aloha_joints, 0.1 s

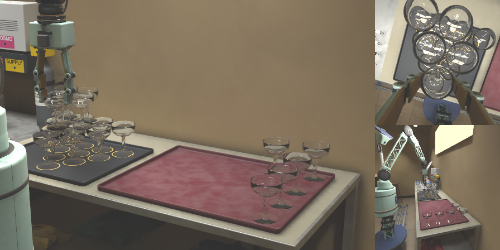R joints -17 26 127 0 27 13, 585 167 1011, 0 0 -100, 5 -100 0, 81. Torso joints 160. Base. Camera -1003 -1030 1459, 88 40 -27, 42 -91 1
[-0.291, 0.462, 2.216, 0.006, 0.468, 0.231, 0.46, 0.160, 0.000, 0.000, 0.000]

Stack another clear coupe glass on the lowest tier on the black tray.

[-0.291, 0.474, 2.224, 0.004, 0.443, 0.233, 0.41, 0.160, 0.000, 0.000, 0.000]
